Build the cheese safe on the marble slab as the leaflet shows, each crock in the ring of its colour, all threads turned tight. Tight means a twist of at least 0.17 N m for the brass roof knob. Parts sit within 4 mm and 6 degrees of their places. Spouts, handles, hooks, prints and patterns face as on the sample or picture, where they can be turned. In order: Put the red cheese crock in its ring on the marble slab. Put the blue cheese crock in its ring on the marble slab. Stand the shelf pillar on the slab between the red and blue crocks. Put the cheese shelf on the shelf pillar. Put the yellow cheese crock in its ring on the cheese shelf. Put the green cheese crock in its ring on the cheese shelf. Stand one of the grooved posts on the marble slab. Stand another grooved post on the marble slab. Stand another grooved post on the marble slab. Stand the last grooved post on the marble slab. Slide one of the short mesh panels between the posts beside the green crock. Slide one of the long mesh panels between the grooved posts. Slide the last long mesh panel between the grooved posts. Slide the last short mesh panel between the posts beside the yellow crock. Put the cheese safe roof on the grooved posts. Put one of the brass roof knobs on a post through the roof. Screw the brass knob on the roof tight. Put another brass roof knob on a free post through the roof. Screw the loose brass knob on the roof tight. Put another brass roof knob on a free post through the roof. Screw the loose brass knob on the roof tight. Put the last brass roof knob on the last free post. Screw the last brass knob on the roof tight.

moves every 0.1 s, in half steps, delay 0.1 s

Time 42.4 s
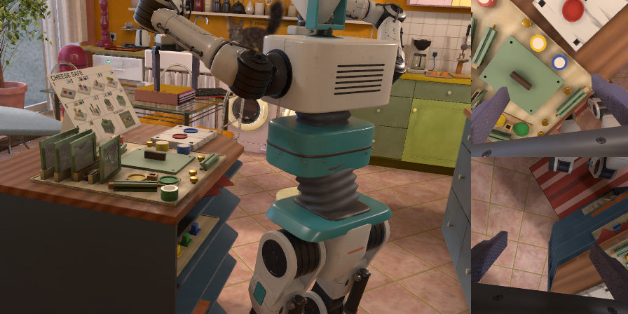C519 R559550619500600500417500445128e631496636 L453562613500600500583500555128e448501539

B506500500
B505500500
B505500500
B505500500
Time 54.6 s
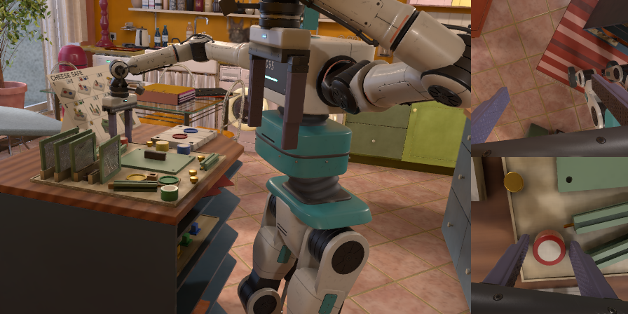C519 R402617629500600500451500413063e472530649 L516547427500600500466500594128e579513405

R500500500500500500500
hold
hold
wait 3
R500488500
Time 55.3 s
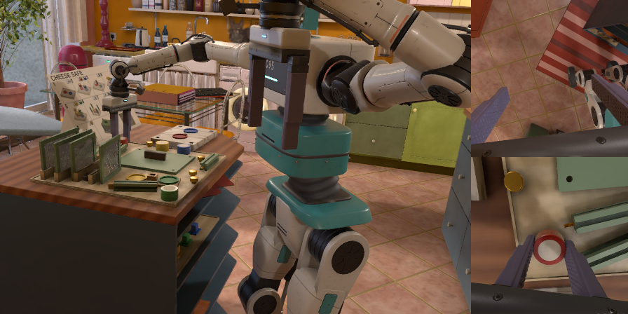C519 R402617629500600500451500413046e472530649 L516547427500600500466500594128e579513405

R502476501
R509462505500502500500
R521452509500504500500
R542458518500510500500
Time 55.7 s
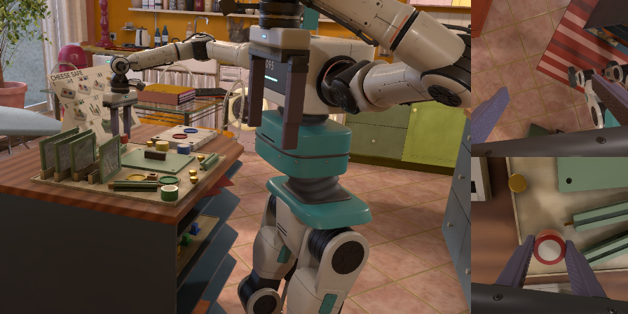C519 R404611630500600500450500413046e476529652 L516547427500600500466500594128e579513405

R564470529500514500500
R582484538498516499500
R591494543500520497500
R596498544500522497500
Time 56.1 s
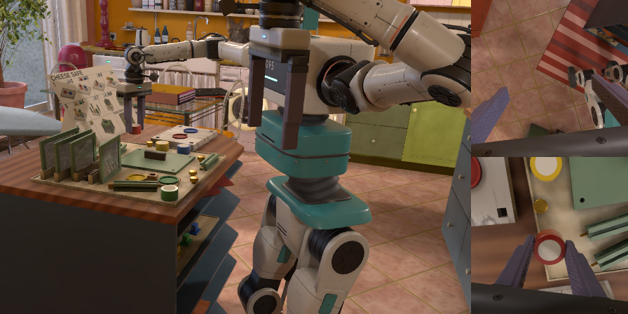C519 R419605637499600500441499419046e493532663 L516547427500600500466500594128e579513405

R599498543500520497500
R597498545498520499500e602542526
R593500544500520500500
R579508536500516497500
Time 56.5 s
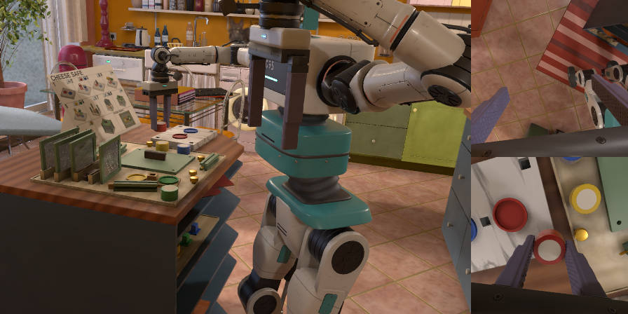C519 R440605646499600499429499430046e516540669 L516547427500600500466500594128e579513405

R563514527501512496500
R537514517501508498500
R518514509500504500500
R507508503
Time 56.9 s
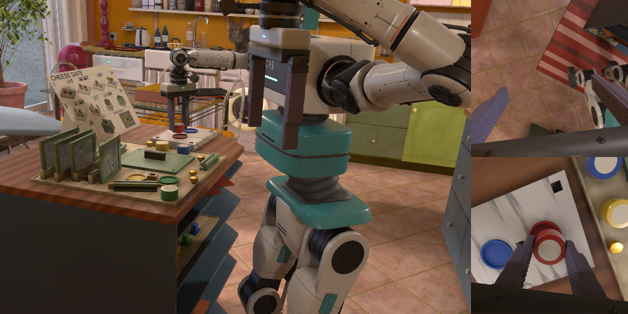C519 R452608652500600500423500436046e526542669 L516547427500600500466500594128e579513405

hold
hold
hold
R500504500
R500510500e498506499
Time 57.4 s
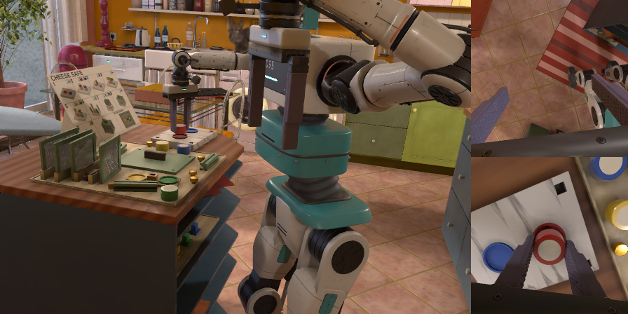C519 R453609652500600500423500436046e526542669 L516547427500600500466500594128e579513405

R500514500e498506499
R500516500e498504499
R502516501
R500510500
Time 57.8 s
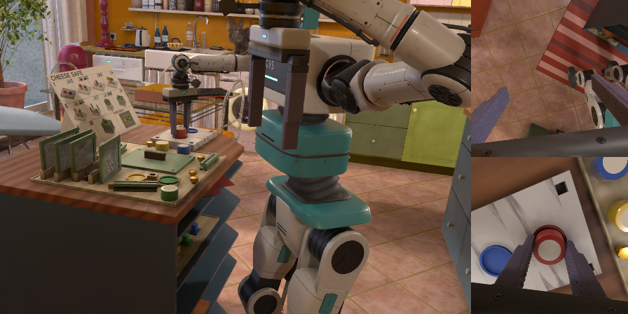C519 R453612652500600500423500436046e526543669 L516547427500600500466500594128e579513405

hold
R500502500
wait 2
R500502500501500498515
hold
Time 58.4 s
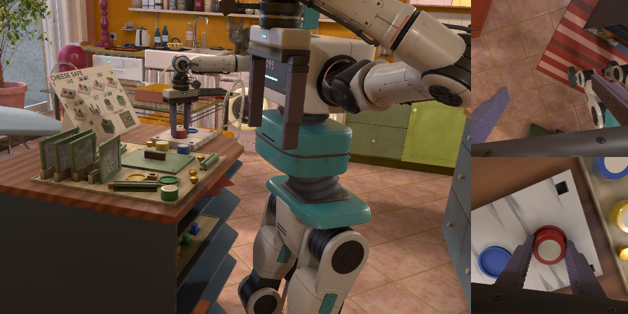C519 R453612652500600500423500436046e526543669 L516547427500600500466500594128e579513405

hold
hold
hold
hold
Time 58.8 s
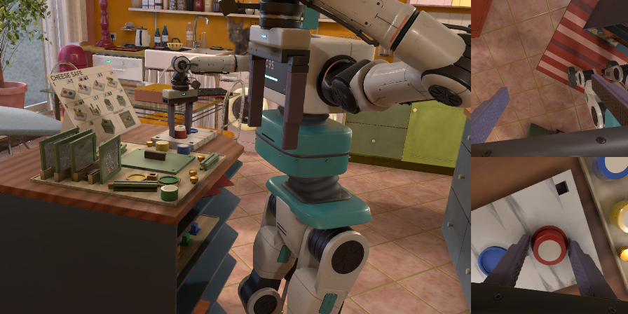C519 R453613652500600500423500436061e526543669 L516547427500600500466500594128e579513405

R500494500
R500486500
R501474498500502500500
R502458494
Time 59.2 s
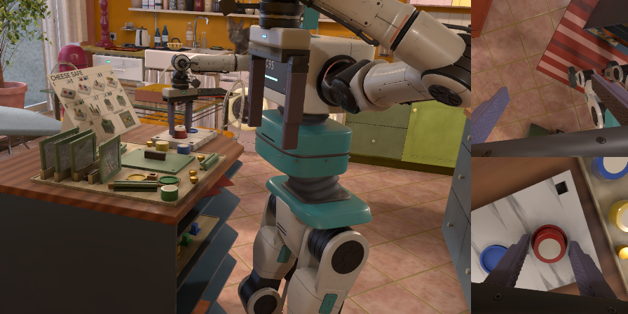C519 R453611652500600500423501436061e526543669 L516547427500600500466500594128e579513405

R504456483500506500497
R506466464500512500500
R510482444500518500500e490504500
R515498427500524500500e486506499
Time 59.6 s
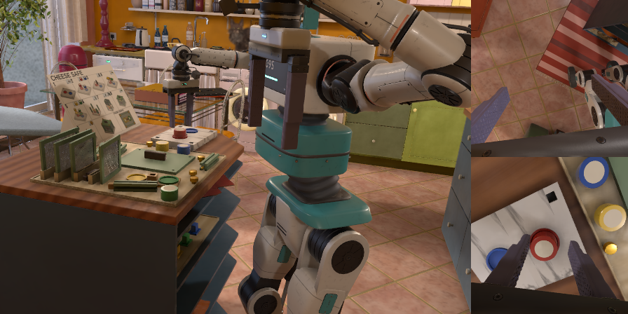C519 R454602644500600501417500444058e525543669 L516547427500600500466500594128e579513405

R518508417500528500500
R519512413498530499500
R517512416497528500500
R516512426497524500500
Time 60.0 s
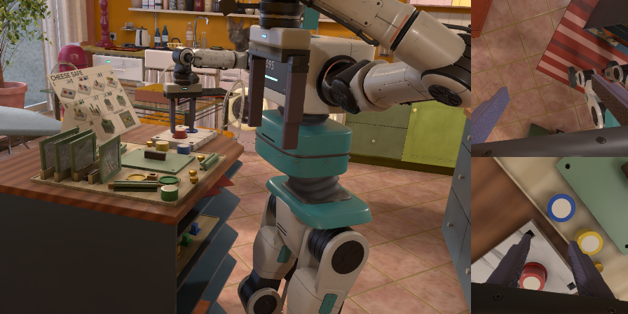C519 R458604625500600501407500463058e519540669 L516547427500600500466500594128e579513405

R512512443497520500500e474496497
R506510464498512499500e478500498
R502506481498506499500 L500500500
hold
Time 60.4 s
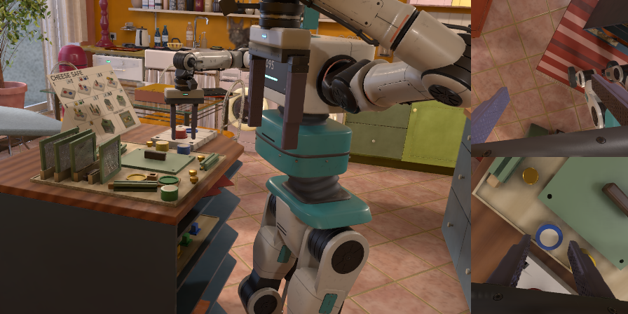C519 R460606617500600500404500473058e514539669 L516547426500600500466500594128e579513405

hold
R500500500
hold
R500502500
R500506500
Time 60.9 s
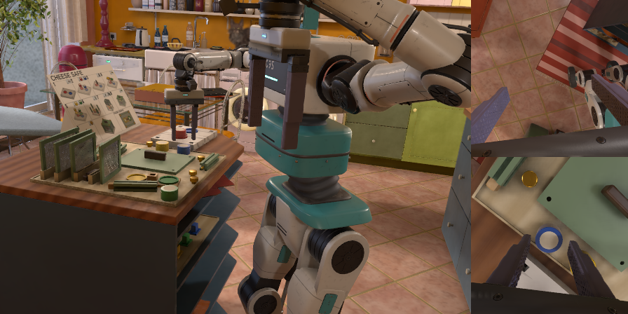C519 R460607616500600500404500473058e514539669 L516547426500600500466500594128e579513405

R500516500
R500528500
R502534501
R502536501500500503500
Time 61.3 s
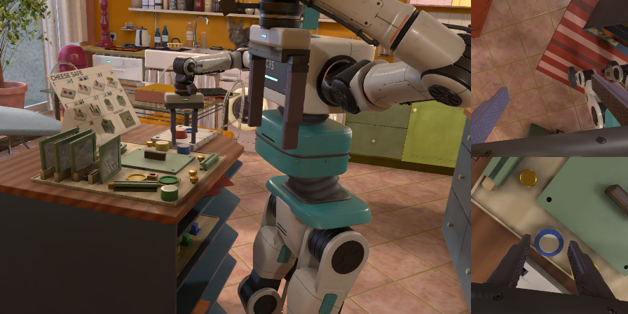C519 R460612616501600500404501473058e514539669 L516547426500600500466500594128e579513405

R500530500
R500520500
R500510500
R500504500
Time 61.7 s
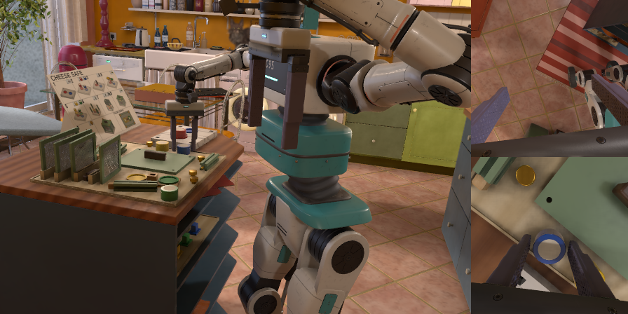C519 R460617617499600500404499473058e514538669 L516547426500600500466500594128e579513405

hold
hold
R500500500500500500479
hold
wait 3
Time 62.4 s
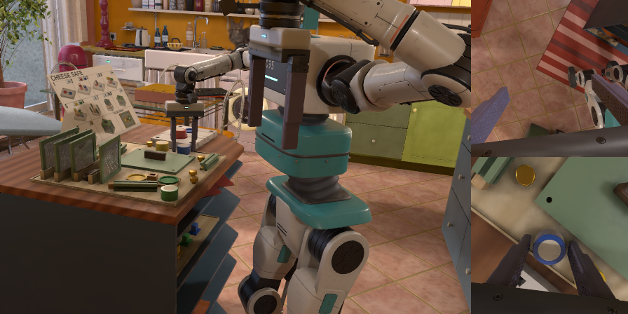C519 R460617617499600500404499473046e514538669 L516547426500600500466500594128e579513405

hold
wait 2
R500488500
R500474500
R500456503
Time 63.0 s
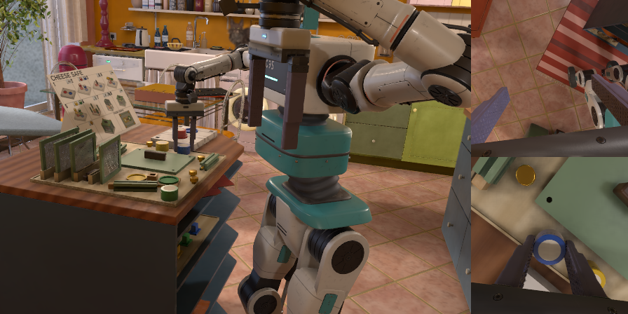C519 R460615617499600500404499473046e514538669 L516547427500600500466500594128e579513405

R501442508e513512500
R501444527501502498500e522516502
R501456550501504498500e536518503
R501472575498504499500
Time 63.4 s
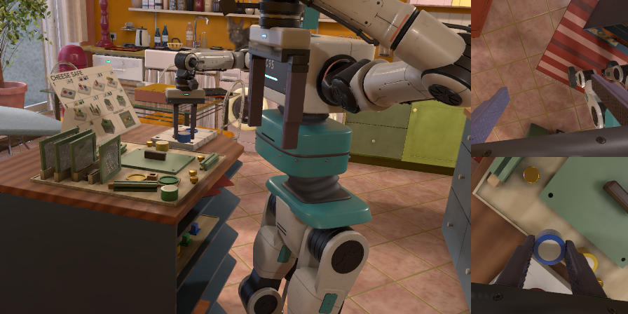C519 R460604621499600500404500474046e520542669 L516547426500600500466500594128e579513405

R499486594500504500500
R500496605501506498500e552516499
R500498608503506500500
R501498607503506500500e537492499
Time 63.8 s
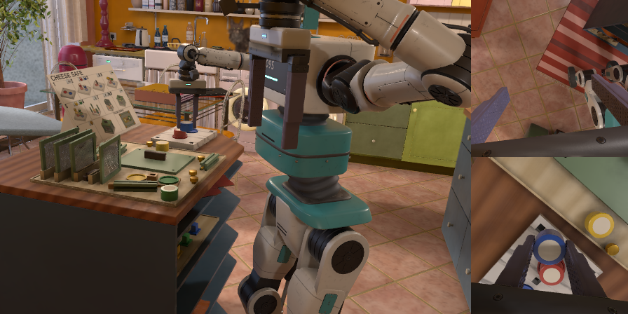C519 R460601639500600499403500477046e529545669 L516547427500600500466500594128e579513405

R501498607503506500500e528486500
R500502602503506500500
R499508594503506500500
R501520572502504501500
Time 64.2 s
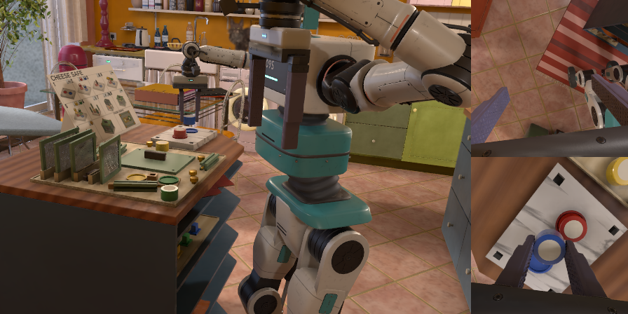C519 R461601665500600499402500482046e535543668 L516547427500600500466500594128e579513405

R501530550502502501500
R500530526e501508498
R498524506
R498514499
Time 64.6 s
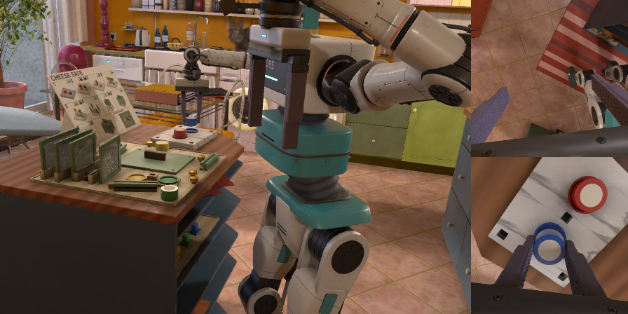C519 R461606674500600500401500484046e536543668 L516546427500600500466500594128e579513405

hold
hold
R500504500
R500508500
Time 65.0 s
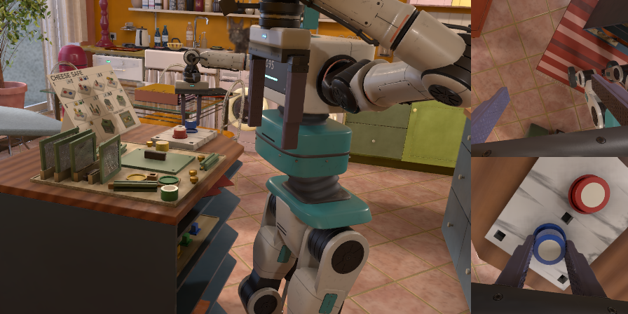C519 R461608674500600500401500483046e536543668 L516547427500600500466500594128e579513405

R502514501
R502518501
R500516500
R500510500
